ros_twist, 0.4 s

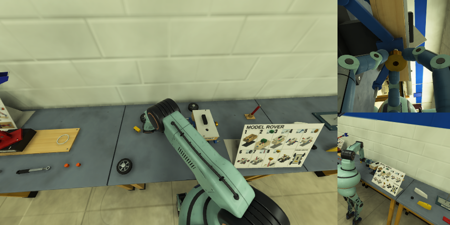R 438 58 125, -2 -100 1, -62 2 79, 26, tips 0 -17 146, 19 11 146, -19 12 146. Base. Camera 43 205 767, 62 -4 -78, -7 -100 0

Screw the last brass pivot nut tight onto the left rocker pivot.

twist: {linear: {x: -0.001, y: -0.014, z: 0.002}, angular: {x: 0.00, y: 0.00, z: 0.00}}
gripper: {position: 0.011}
thumb: {thumb_x: 0.000, thumb_y: 0.000, thumb_z: 0.000}
index: {index_x: 0.000, index_y: 0.000, index_z: 0.000}
middle: {middle_x: 0.000, middle_y: 0.000, middle_z: 0.000}
cmd_vel: {linear: {x: 0.000, y: 0.000}, angular: {z: 0.000}}
